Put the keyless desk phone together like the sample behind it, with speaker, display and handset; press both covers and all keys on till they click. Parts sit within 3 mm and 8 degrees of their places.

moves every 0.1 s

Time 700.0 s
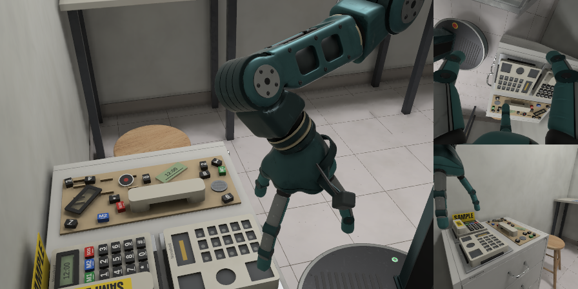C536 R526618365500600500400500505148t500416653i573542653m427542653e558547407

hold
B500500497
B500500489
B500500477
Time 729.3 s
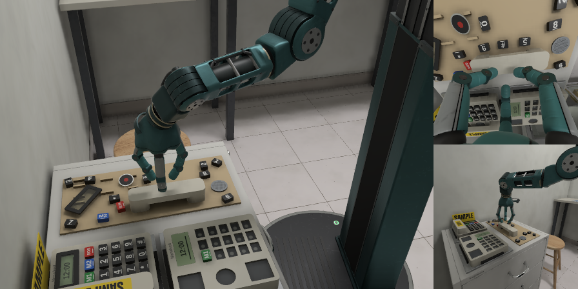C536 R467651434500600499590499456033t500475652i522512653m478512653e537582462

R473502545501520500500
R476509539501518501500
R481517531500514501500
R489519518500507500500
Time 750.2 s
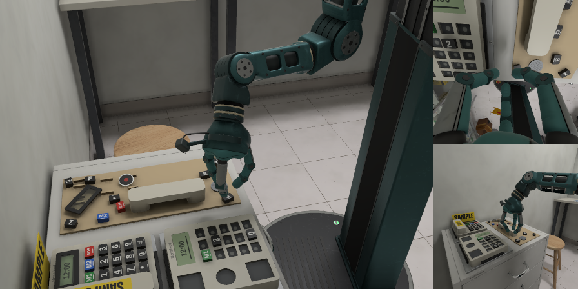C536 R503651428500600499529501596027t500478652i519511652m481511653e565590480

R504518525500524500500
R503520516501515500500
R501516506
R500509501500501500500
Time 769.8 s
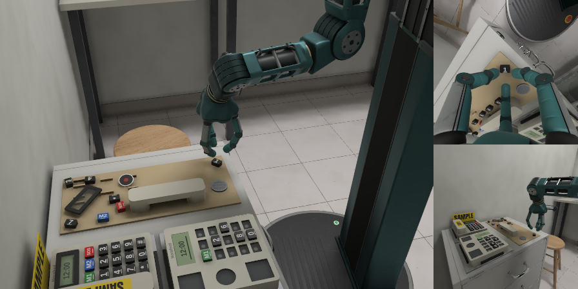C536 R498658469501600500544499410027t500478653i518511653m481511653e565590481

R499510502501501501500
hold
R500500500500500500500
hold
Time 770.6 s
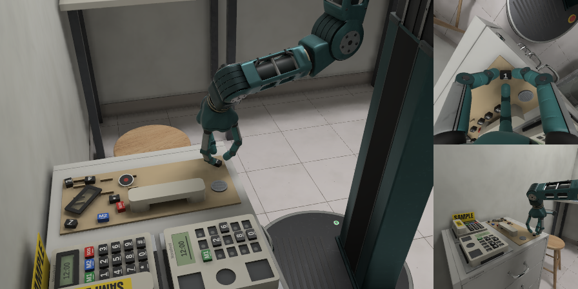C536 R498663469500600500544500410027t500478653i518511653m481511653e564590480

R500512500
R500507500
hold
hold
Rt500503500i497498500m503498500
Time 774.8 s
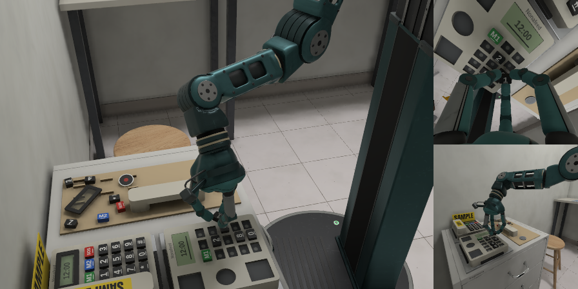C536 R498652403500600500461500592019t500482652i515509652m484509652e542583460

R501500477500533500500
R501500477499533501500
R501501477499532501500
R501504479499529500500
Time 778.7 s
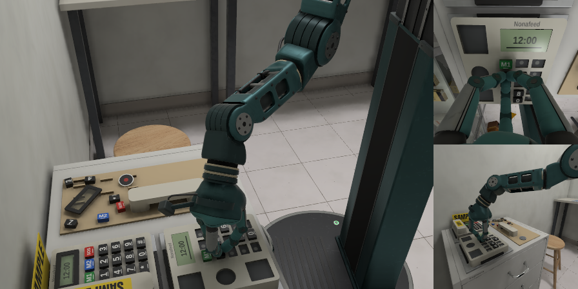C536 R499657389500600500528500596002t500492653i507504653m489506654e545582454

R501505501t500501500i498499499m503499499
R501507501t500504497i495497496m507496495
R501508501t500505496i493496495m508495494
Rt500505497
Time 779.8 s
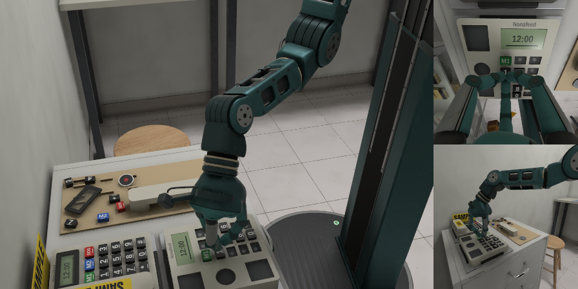C536 R498650389500600500527500596007t500487652i509505651m490506651e546583456

R489444508500503501500i510506501
R483444512500505501500
R476447516499507502500
R471452519499508503500
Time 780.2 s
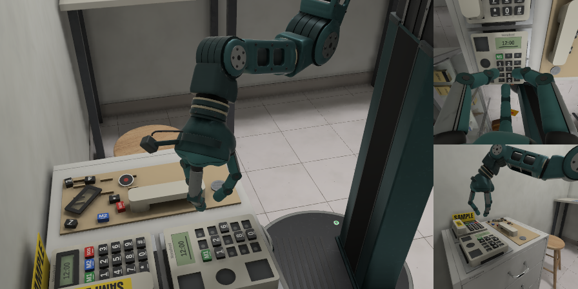C536 R493629393498600499533502594027t500478653i519511652m481511652e544583458

R466457523498509503500
R462462526498511503500
R458468529498512503500
R455475531497512504500
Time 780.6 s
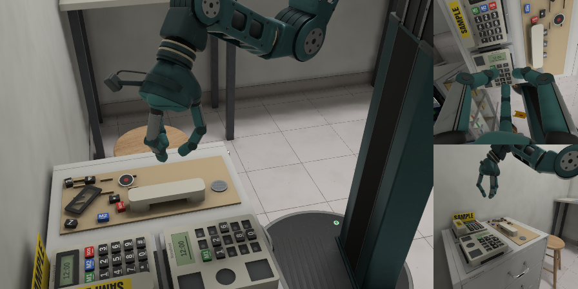C536 R475609406492600496549508587028t500478653i519511652m481511652e537581459

R453484532497513504500
R451491533496513505500
R450496533496513505500
R450499534496514504500
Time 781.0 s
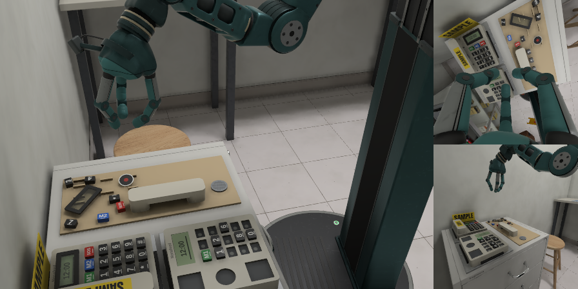C536 R454604421484598492564516575028t500478653i519511652m481511652e528578464

R451500534495514504500
R451500534495513505500
R451500534495513505500
R451500534494513504500
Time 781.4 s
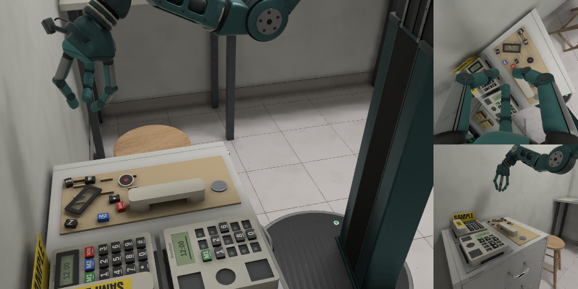C536 R432604436476597489577526559028t500478653i519511652m481511652e520573469

R451500533494513504500
R454501531495512504500
R468506522496509503500
R482510512497505502500
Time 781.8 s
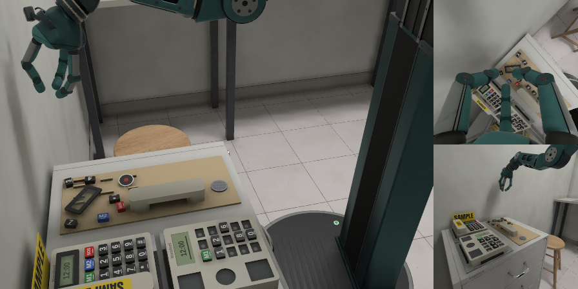C536 R413605450470594486584533542028t500478653i519511652m481511652e510566474

R492508504499502501500
hold
hold
hold
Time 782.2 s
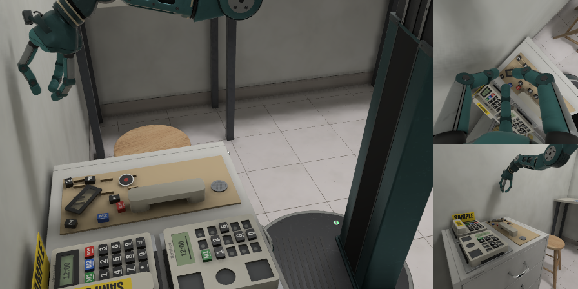C536 R411607451469594485585534541028t500478653i519511652m481511652e509565475

hold
hold
R500501500
R500505500e500505500
R500511500e500512500
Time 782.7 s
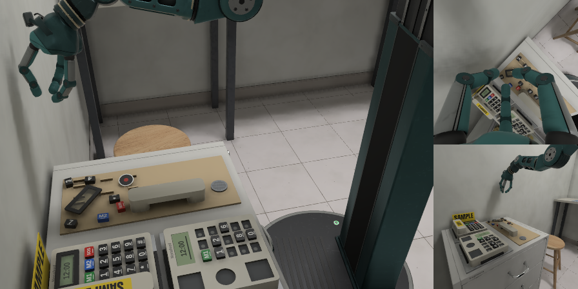C536 R411609451469594485585534541028t500478653i519511652m481511652e509566475

R500516500e500517500
R500520500e500520500
R500524500e501521500
R500525500e501521500
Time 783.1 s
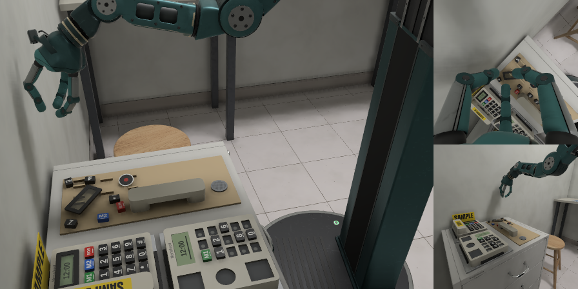C536 R411619451469594485585534541028t500478653i519511652m481511652e509575475

R500523500e500521500
R500521500e500521500
R500520500e500521500
R500520500e500521500
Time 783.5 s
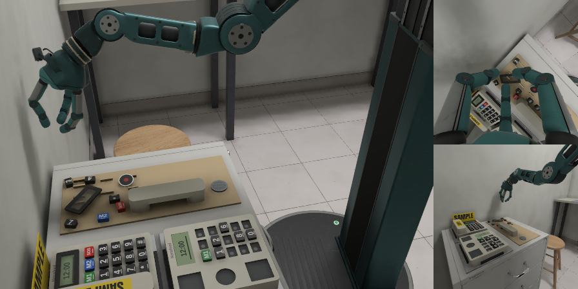C536 R411628451469594485585534541028t500478653i519511652m481511652e509584475

R500521500e500521500
R500521500e500521500
R500519500e500521500
R500521500e500521500
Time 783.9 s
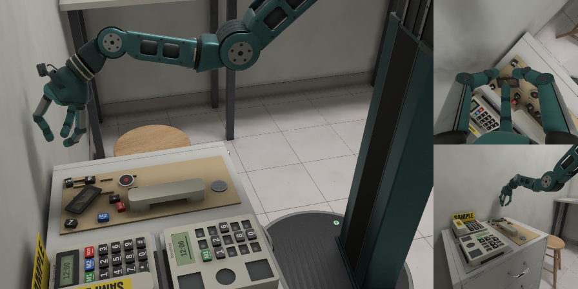C536 R411637451469594485585534541028t500478653i519511652m481511652e509593475

R500521500e500521500
R500520500e500521500
R500520500e500521500
R500520500e500521500
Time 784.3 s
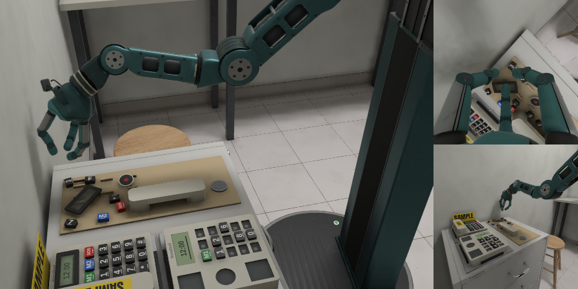C536 R411647451469594485585534541028t500478653i519511652m481511652e509603475

R500521500e500521500
R500521500e500521500
R500519500e500521500
R500514500e500520500
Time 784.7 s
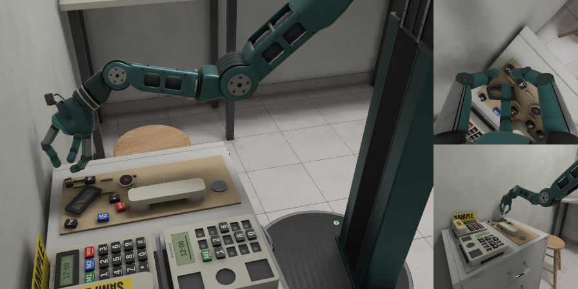C536 R411656451469594485585534541028t500478653i519511652m481511652e509612475

R500509500e500514500
R500504500
hold
hold
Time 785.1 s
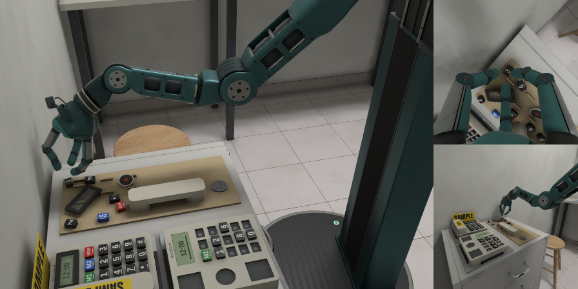C536 R411657451469594485585534541028t500478653i519511652m481511652e509615475

hold
R496510497500501500500
R491518494
R493518494
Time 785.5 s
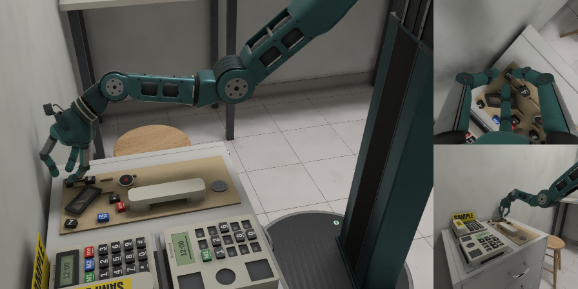C536 R409662449469594486585534540028t500478653i519511652m481511652e507614474

R497514497
R500508500
hold
hold
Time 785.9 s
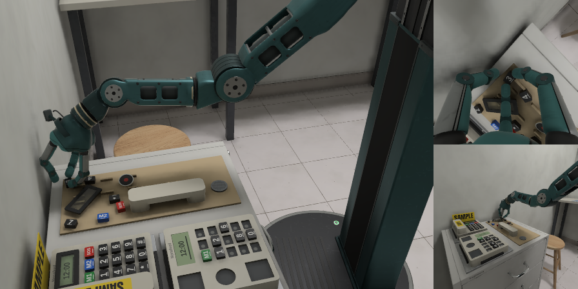C536 R408664449469594486585534540028t500478653i519511652m481511652e507613473

Rt500503500i498499500m502499500
Rt500505500i496498500m504498500
Rt500505500
Rt500505500i498499500m501499500
Rt500503499i495497498m505497498
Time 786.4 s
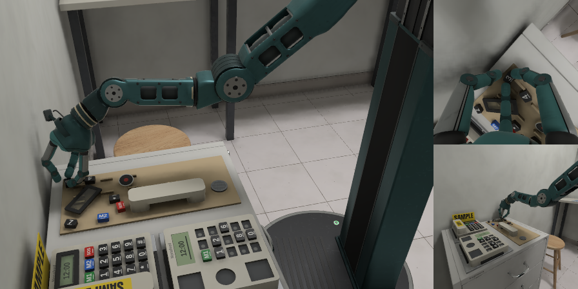C536 R408664449469594486585534540020t500484653i517510653m483510653e507613473

Rt500503498i494496497m506497497
Rt500503499m506497498
hold
Rt500501500i495497498
hold
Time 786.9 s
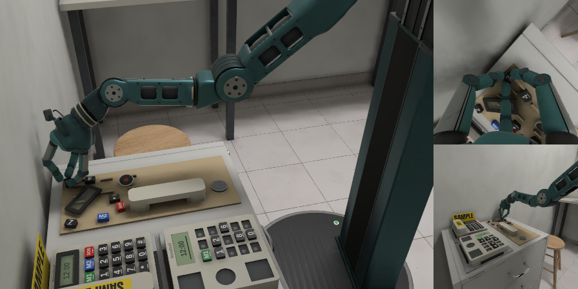C536 R408664449469594486585534540016t500488651i516509652m484509652e507613473

hold
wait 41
R500492499
R501482499500498500500
R505470496503488502500
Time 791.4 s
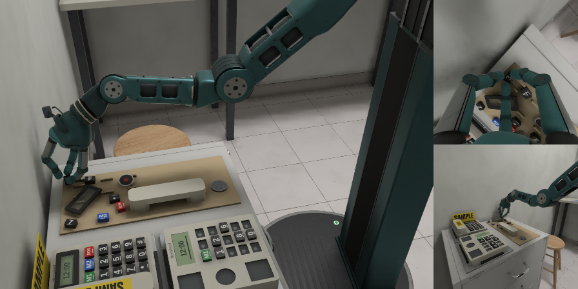C536 R409661449469594485585534541016t500488651i516509652m484509653e507613474

R511465494507478503500
R516474493510471504500
R518487492512466505500
R518496491512465506500
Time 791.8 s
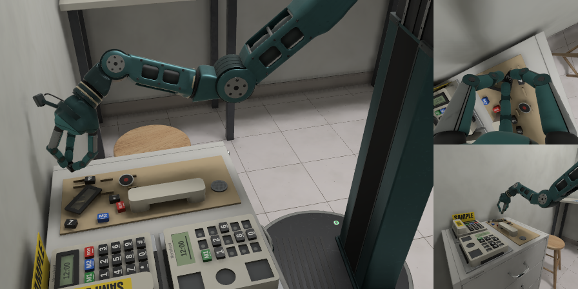C536 R415650446469594486558530576016t500488651i516509652m484509653e507614475

R518499490511465506500
R518500490511464505500
R518499491512464505500
R518499491512465505500
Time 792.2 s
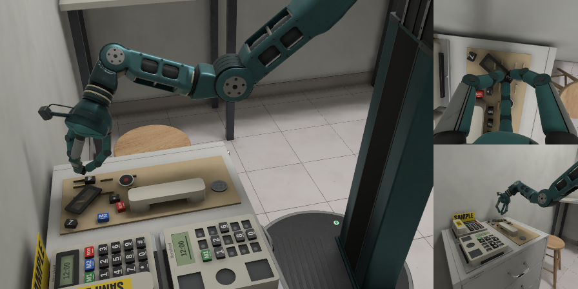C536 R422650442468594486514519597016t500488651i516509652m484509653e507613474

R518500491512465505500
R517499490512465505500
R514497488512466507500
R507494484512467511500
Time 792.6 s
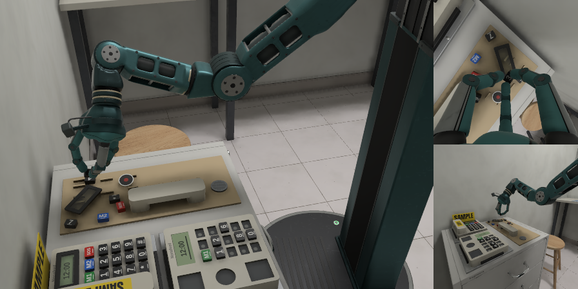C536 R430649437466593487456497590016t500488651i516509652m484509653e505610471

R499491481511468515500
R493487478511470518500
R490486475511472520500
R491486475511472522500
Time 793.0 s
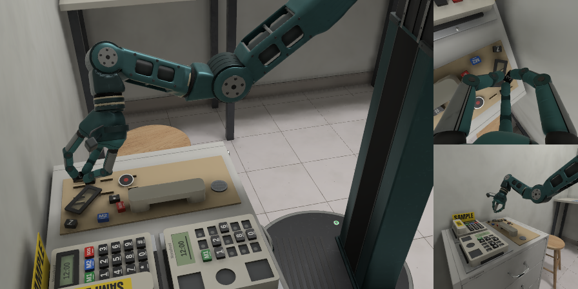C536 R427644427449585483425467558016t500488651i516509652m484509653e504608464

R493487477513472521500
R496489479515473520500
R499490481516473519500
R503493484518472517500
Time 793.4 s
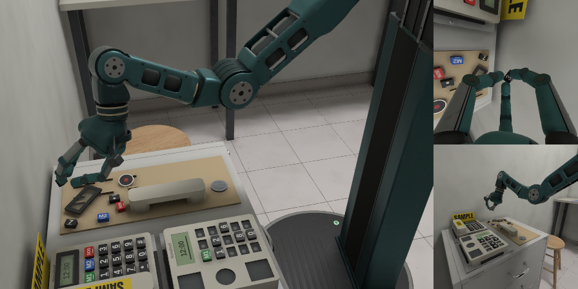C536 R425639418435573477424438520016t500488651i516509652m484509653e507608457

R505494486520472516500
R508495488521473515500
R510497490522473513500
R512498492523473511500
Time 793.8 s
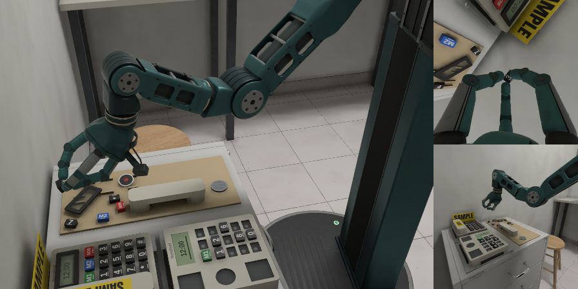C536 R428636412431565469446425462016t500488651i516509652m484509653e512611452

R514499494524474510500
R517500495525474509500
R519500496526474508500
R523502497527474507500
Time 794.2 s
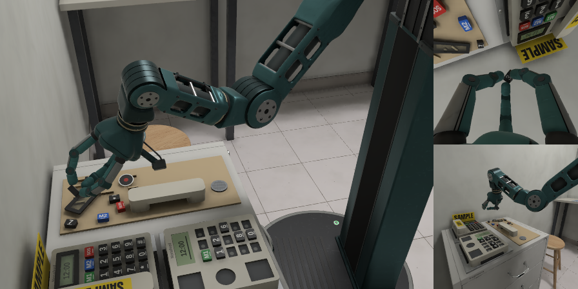C536 R435636409436569467479443421016t500488651i516509652m484509653e518614448

R527503498527475505500
R532506499527475502500
R536508500527474501500
R542511501526474499500
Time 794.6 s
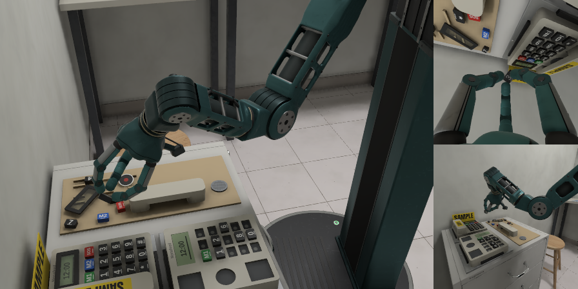C536 R449639409445579474517480404016t500488651i516509652m484509653e528620446

R547514502526474497500
R550517503525472495500
R551518503523471493500
R546515502521470494500i497498499m503499499
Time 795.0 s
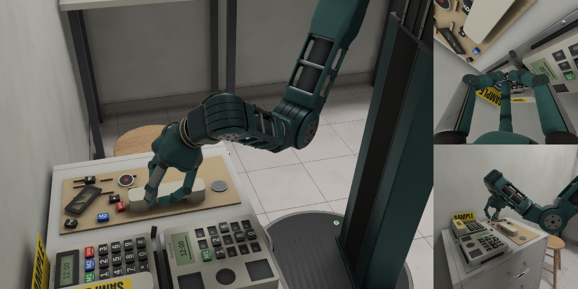C536 R471646410460590485555511417009t500488651i512507651m489507651e541628448

R540512500519468497500t500498502i502501502m499501502
R531507496516467500500t500500501i501500500m500500501
R524503493514466501500t500498501i502501502m498501502
R520501492513465502500
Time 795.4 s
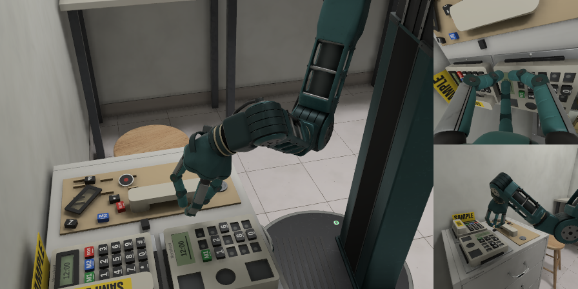C536 R486649408467594491587527459011t500487652i512507651m488507652e551633454

R518501492512465503500
R517502492512466504500
R516504492511469503500
R511510494507480502500
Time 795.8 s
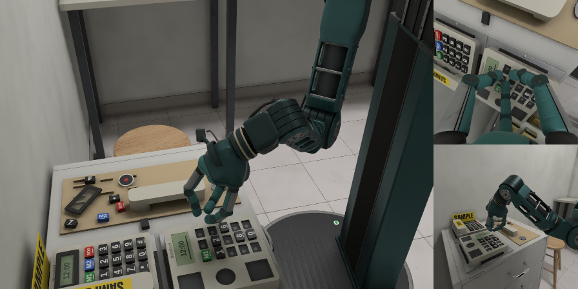C536 R492650405467594492594534507013t500485653i513508653m487507653e556636460

R505515497503491501500
R502511500501497500500
hold
hold
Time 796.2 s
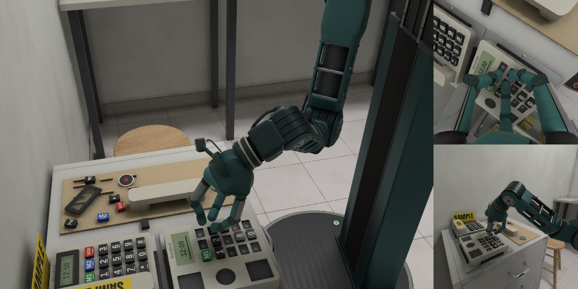C536 R495654403467594492592534522013t500485653i513508653m487507653e558637463

R500500500
hold
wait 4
R494494502499502498500t500498500i501501500m499501500
R485489504499505496500t500497500i502501500m497502500
